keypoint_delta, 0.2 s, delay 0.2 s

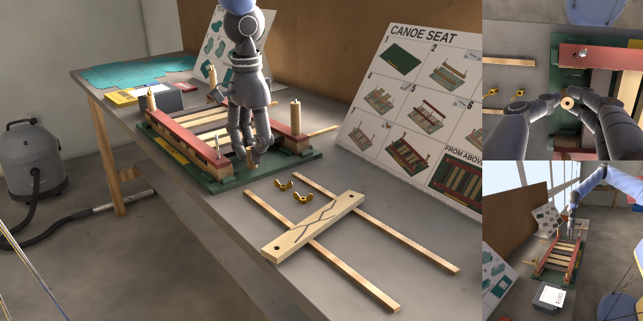R -5 373 810, 0 100 -1, -51 0 86, 7, tips 0 -12 176, 15 17 178, -15 17 178. Base. Camera 1244, -3 43 90, 100 8 0

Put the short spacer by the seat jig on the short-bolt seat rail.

R500450500497501507504501495t500518492i500485494m500486494 B500500500
